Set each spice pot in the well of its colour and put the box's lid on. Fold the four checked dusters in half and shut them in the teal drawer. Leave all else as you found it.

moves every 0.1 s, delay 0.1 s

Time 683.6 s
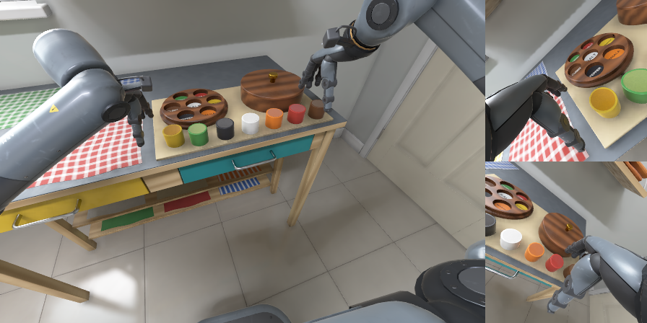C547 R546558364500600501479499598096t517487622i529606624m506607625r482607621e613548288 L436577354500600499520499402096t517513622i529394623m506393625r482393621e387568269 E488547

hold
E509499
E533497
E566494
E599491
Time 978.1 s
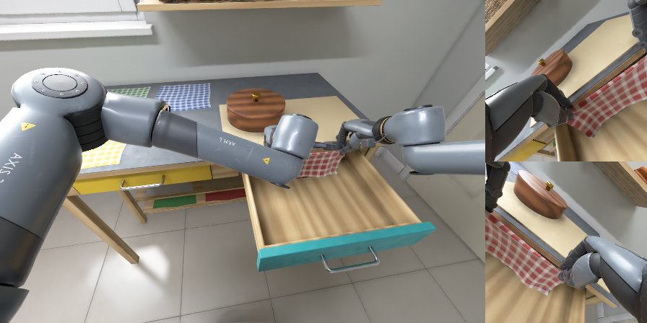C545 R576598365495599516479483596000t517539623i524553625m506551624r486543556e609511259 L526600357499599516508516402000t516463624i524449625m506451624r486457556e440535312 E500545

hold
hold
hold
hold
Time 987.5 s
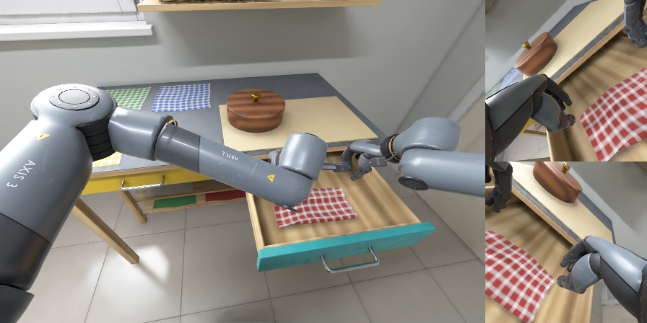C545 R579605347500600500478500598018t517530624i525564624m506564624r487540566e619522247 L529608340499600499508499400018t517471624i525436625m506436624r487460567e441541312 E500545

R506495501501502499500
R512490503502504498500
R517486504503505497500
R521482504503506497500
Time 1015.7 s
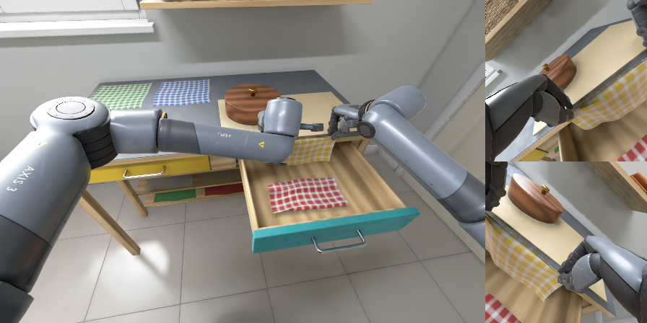C545 R574595381495598520479480596000t517533623i523547624m506544623r486543557e614580268 L523597373499598521507521402000t517462624i524446623m506450626r486457556e437545312 E500545

hold
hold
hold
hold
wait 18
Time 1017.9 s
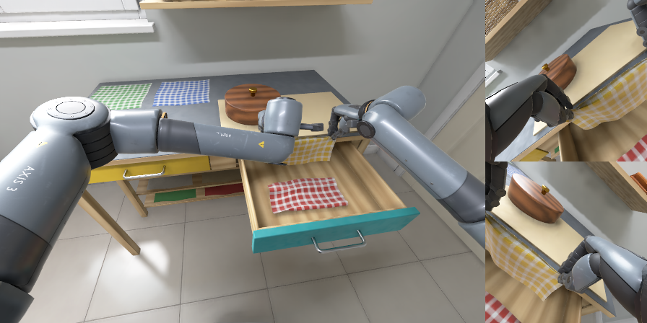C545 R574595381495598520479480596000t517533623i523547624m506544623r486543557e614580268 L523597373499598521507521402000t517462624i524446623m506450626r486457556e437545312 E500545

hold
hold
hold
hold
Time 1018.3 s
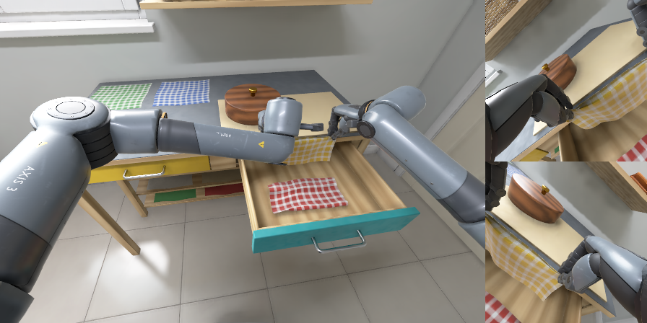C545 R574595381495598520479480596000t517533623i523547624m506544623r486543557e614580268 L523597373499598521507521402000t517462624i524446623m506450626r486457556e437545312 E500545

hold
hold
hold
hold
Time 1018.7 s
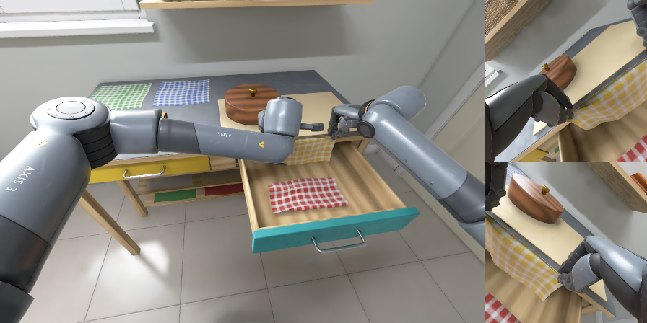C545 R574595381495598520479480596000t517533623i523547624m506544623r486543557e614580268 L523597373499598521507521402000t517462624i524446623m506450626r486457556e437545312 E500545

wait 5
R500503499 L500503499
R500507498 L500507498
R500511496 L500511496e500502500
R501513494 L500513494e500502500
R502512491 L501512492
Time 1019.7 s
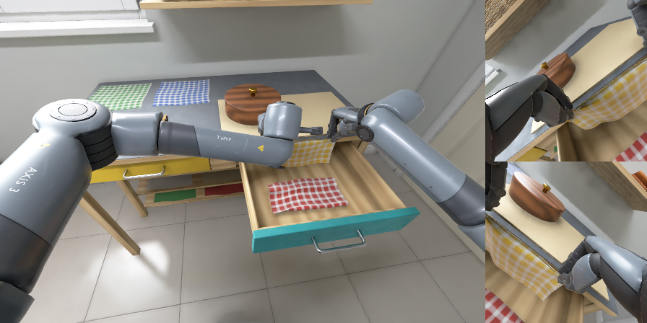C545 R574598380495598520479480596000t517533623i523547624m506544623r486543557e614581267 L523600373499598521507521402000t517462624i524446623m506450626r486457556e437546312 E500545

R502509488 L502510489499500500500
R502507487499500500500 L502508486498500500500
R502507486498500499500 L502507486
R502507486 L502506486499500500500
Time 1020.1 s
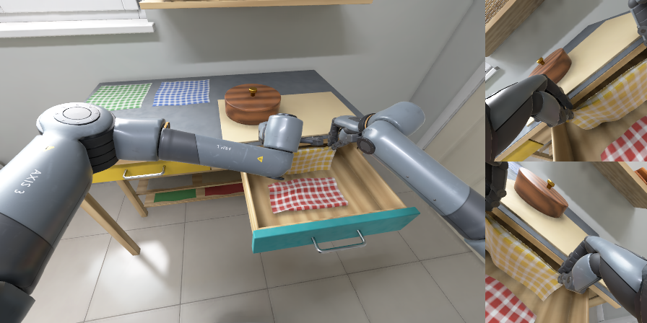C545 R575602376495598519479480596000t517533623i523547624m506544623r486543557e616583262 L523604368499598519507519402000t517462624i524446623m506450626r486457556e437548312 E500545

R502507486499500500500 L502507486498500500500
R502507486499500500500 L502507486
R502508487498500500500 L502508487
R502509488 L502509488499500500500
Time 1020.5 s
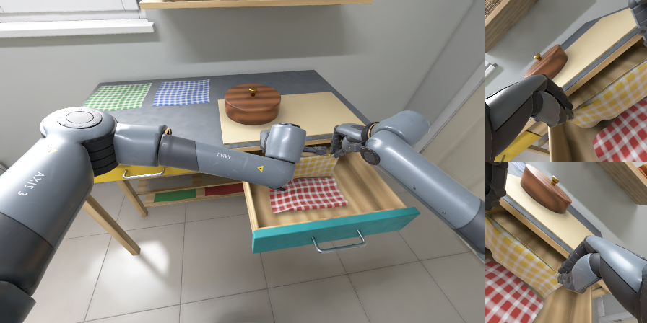C545 R576605369496598518479482596000t517533623i523547624m506544623r486543557e618583256 L524607362499598518507518402000t517462624i524446623m506450626r486457556e437550312 E500545

R502510488 L502510488e502502500
R502510488499500499500 L501511488499500500500
R502510488 L501510488
R501510488499500500500 L501511489499500500500
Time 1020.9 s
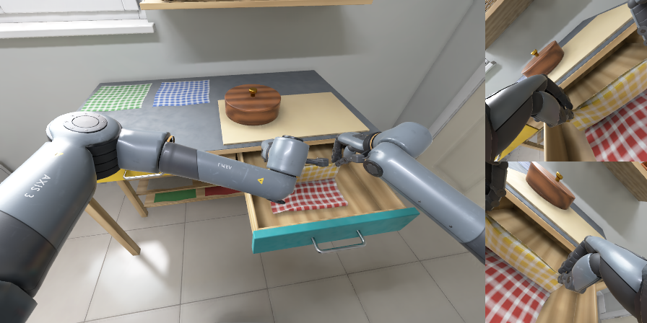C545 R577610364497599516479484596000t517533623i523547624m506544623r486543557e619584251 L525612357499599516507517402000t517462624i524446623m506450626r486457556e438552312 E500545

R502510489 L502511489
R502510489499500500500 L502510489499500500500
R501510488 L502510488
R501510488 L502511488499500500500
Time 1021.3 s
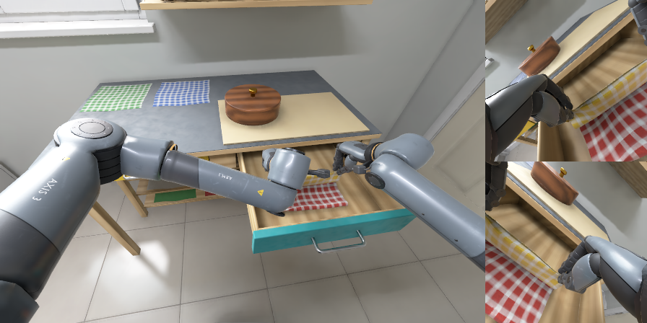C545 R578615359497599515479485597000t517533623i523547624m506544623r486543557e619584246 L526617352499599515507515401000t517462624i524446623m506450626r486457556e438554312 E500545

R502511488499500500500 L502511489
R502511489 L501510489499500500500e502503500
R502510489499500499500 L501510488e502503500
R502510488 L502510488499500500500e503504500
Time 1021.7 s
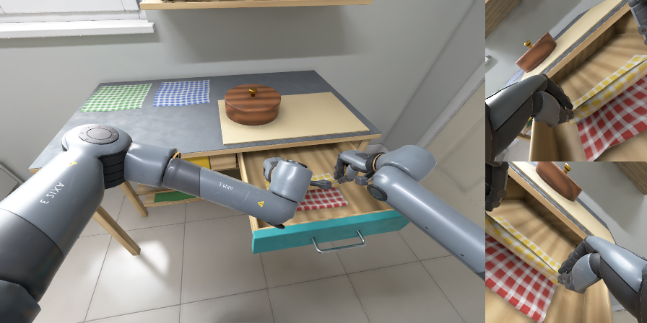C545 R578619354497599514479486597000t517533623i523547624m506544623r486543557e620585241 L526621347499599514507514401000t517462624i524446623m506450626r486457556e439557312 E500545

R502510488499500500500 L502511488
R502510489 L502510489499500500500
R501510489499500500500 L501510489
R501509491 L501509491
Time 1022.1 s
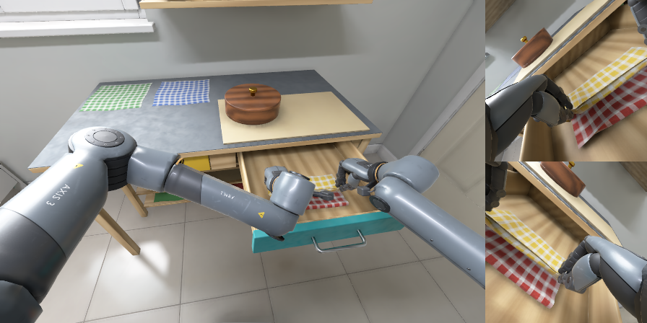C545 R579623349497599513479487597000t517533623i523547624m506544623r486543557e620585236 L527625341499599513507513401000t517462624i524446623m506450626r486457556e440559312 E500545

R501506493 L501506494
R500503496 L501503497
hold
hold
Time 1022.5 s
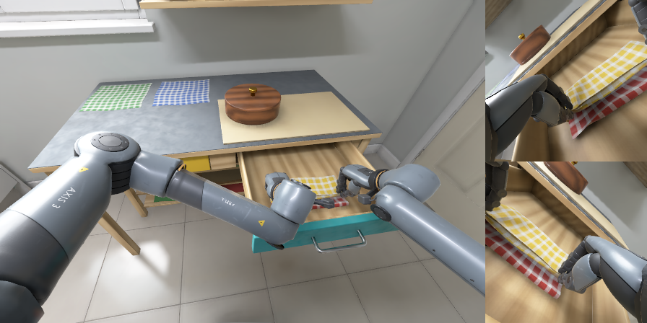C545 R580626346497599512479487597000t517533623i523547624m506544623r486543557e620586233 L528628339499599513507513401000t517462624i524446623m506450626r486457556e441561312 E500545

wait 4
Rt504530488
R500500499t503527490i499488494m500492495r500499501 L500499499t504471487i499510496m500515491r500500501
R501499498t501514496i500503500m500505499r500498504 L500499498t502487494i500501499m500502496r500501505
R501499498t500499500i501513501m500516501r500498507 L500499497t500505499i501491501m500488499r500500507
R500499498t500494501i501516501m500516501r500500507 Lt500510500i501489501m500485500r500502508
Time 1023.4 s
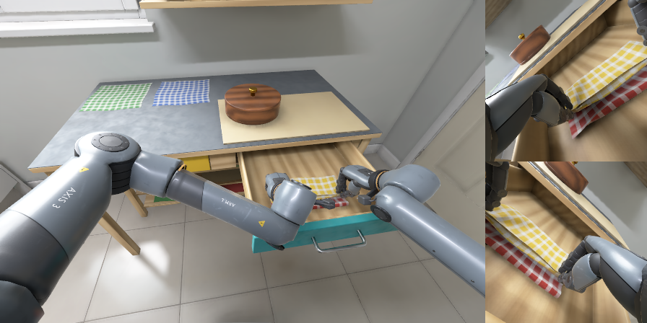C545 R580626345497599512479488597000t517534623i524549624m506546623r487542558e620585232 L528628338499599513507513401000t517462624i524446624m506449626r487458558e441561312 E500545

R500499498t500490501i502517500m500519502r500500506 L500500498t499513501i501489501m500486500r500502506
R500499498t500494501i501509500m500510501r500499504 L500500497t500509501i501495501m500493500
R500499498i500502500m500504501 L500499497t500503500m500499499
R500499497 L500499498m500501500
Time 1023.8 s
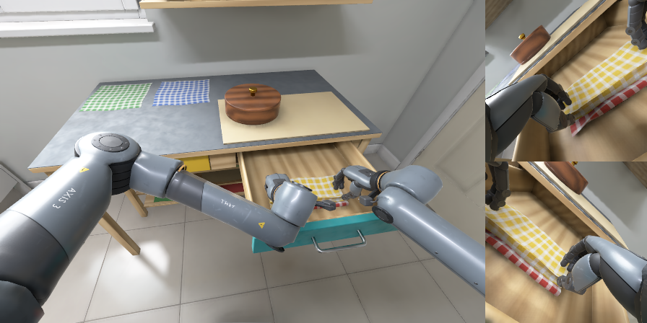C545 R580626345497599512479487597022t517528624i525567625m506566624r487541566e620585231 L528628337499599513507513401022t517472624i525434625m506434625r487460566e441561312 E500545

R500500498
hold
hold
R500495500499499500500 L500495499499500500500
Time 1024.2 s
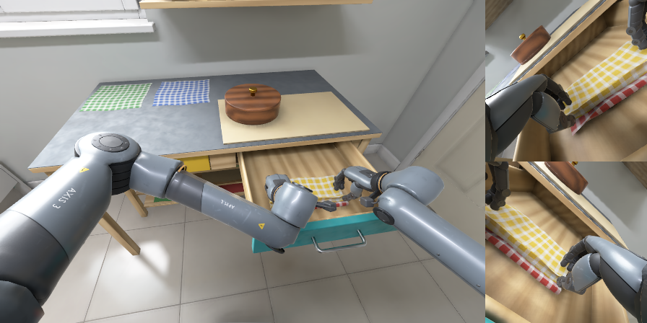C545 R580626344497599512479487597021t517528624i525566625m506566625r487540567e620585231 L528627337499599513507513401022t517472623i525434625m506434624r487460566e441561312 E500545

R500490500 L500490499
R500485499499500499500 L500485500499500500500e498491501
R500482500498501499500 L500482500498500500500e497490501
R499480501498500500500 L500480501498500500500e496490501
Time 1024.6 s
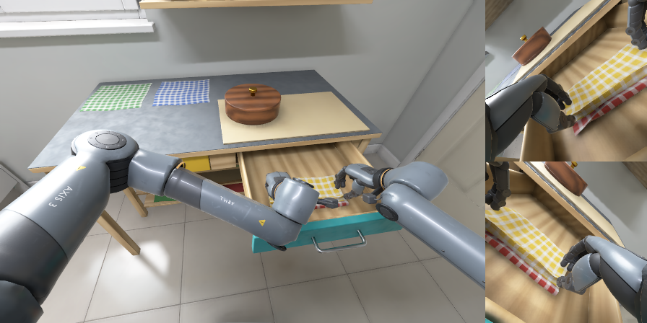C545 R580622344498599511479489597021t517528624i525565625m506566625r487540567e621583232 L528624336499599511507511401022t517472623i525434625m506434624r487460566e441559312 E500545

R499480503498500500500 L499481503498500500500e496490501
R498481508498500499500 L498481507498500500500e496489501
R496484511497500499500 L496483510497500500500
R496485513497500499500 L495485513497500500500
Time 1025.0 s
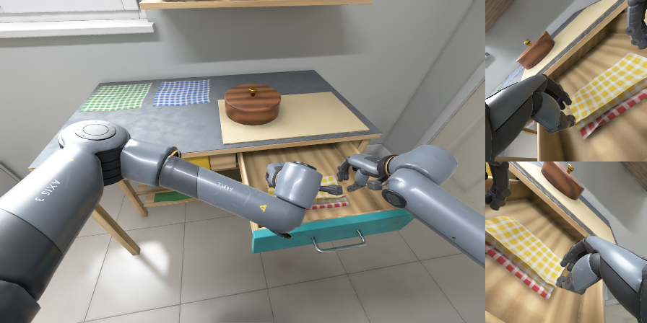C545 R579614345498600508479492597021t517528624i525565625m506566625r487540567e623579236 L527615338499600508507508401022t517472623i525434625m506434624r487460566e439554312 E500545

R495485514497500500500 L495485514497500500500
R495485514497500500500 L495485514497500500500
R495485514498500499500 L495485515498500499500
R496487513498500499500 L495487513498500499500
